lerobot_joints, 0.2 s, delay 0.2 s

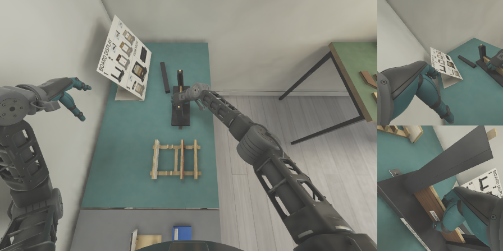R joints 57 -1 -70 32 92 -43 -95, 662 47 49, 41 3 -91, -14 99 -3, 28, tips 16 24 124, 21 68 125, 4 67 125, -12 65 121. L joints 16 39 11 130 40 -104 23, 471 358 369, 6 -5 -100, -99 -9 -5, 96, tips 15 12 123, 21 -106 124, 4 -106 125, -13 -107 122. Torso joints 410. Base. Camera 216 0 789, 37 0 -93, 0 -100 0
{"right_j1.pos": 57.4, "right_j2.pos": -0.6, "right_j3.pos": -70.3, "right_j4.pos": 32.3, "right_j5.pos": 91.6, "right_j6.pos": -42.6, "right_j7.pos": -94.5, "right_grip.pos": 30, "right_thumb_x.pos": 15.6, "right_thumb_y.pos": 24.4, "right_thumb_z.pos": 123.7, "right_index_x.pos": 21.5, "right_index_y.pos": 68.2, "right_index_z.pos": 125.2, "right_middle_x.pos": 3.8, "right_middle_y.pos": 67.4, "right_middle_z.pos": 124.7, "right_ring_x.pos": -12.5, "right_ring_y.pos": 65.0, "right_ring_z.pos": 121.1, "left_j1.pos": 16.0, "left_j2.pos": 38.5, "left_j3.pos": 11.5, "left_j4.pos": 130.4, "left_j5.pos": 40.3, "left_j6.pos": -104.4, "left_j7.pos": 22.9, "left_grip.pos": 100, "left_thumb_x.pos": 15.0, "left_thumb_y.pos": 12.0, "left_thumb_z.pos": 123.1, "left_index_x.pos": 21.1, "left_index_y.pos": -105.7, "left_index_z.pos": 124.2, "left_middle_x.pos": 4.0, "left_middle_y.pos": -106.2, "left_middle_z.pos": 125.3, "left_ring_x.pos": -12.6, "left_ring_y.pos": -106.9, "left_ring_z.pos": 121.5, "t1.pos": 410.3, "forward.pos": 0.0, "left.pos": 0.0, "turn_left.pos": 0.0}

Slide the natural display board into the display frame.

{"right_j1.pos": 57.5, "right_j2.pos": -0.6, "right_j3.pos": -70.3, "right_j4.pos": 32.4, "right_j5.pos": 91.6, "right_j6.pos": -42.7, "right_j7.pos": -94.5, "right_grip.pos": 36, "right_thumb_x.pos": 15.1, "right_thumb_y.pos": 22.0, "right_thumb_z.pos": 123.6, "right_index_x.pos": 20.8, "right_index_y.pos": 71.9, "right_index_z.pos": 125.7, "right_middle_x.pos": 3.9, "right_middle_y.pos": 71.4, "right_middle_z.pos": 125.2, "right_ring_x.pos": -12.5, "right_ring_y.pos": 72.0, "right_ring_z.pos": 121.1, "left_j1.pos": 16.0, "left_j2.pos": 38.6, "left_j3.pos": 11.5, "left_j4.pos": 130.4, "left_j5.pos": 40.3, "left_j6.pos": -104.4, "left_j7.pos": 22.9, "left_grip.pos": 100, "left_thumb_x.pos": 15.0, "left_thumb_y.pos": 11.9, "left_thumb_z.pos": 123.1, "left_index_x.pos": 21.1, "left_index_y.pos": -105.6, "left_index_z.pos": 124.2, "left_middle_x.pos": 4.0, "left_middle_y.pos": -106.2, "left_middle_z.pos": 125.3, "left_ring_x.pos": -12.6, "left_ring_y.pos": -106.9, "left_ring_z.pos": 121.5, "t1.pos": 410.3, "forward.pos": 0.0, "left.pos": 0.0, "turn_left.pos": 0.0}
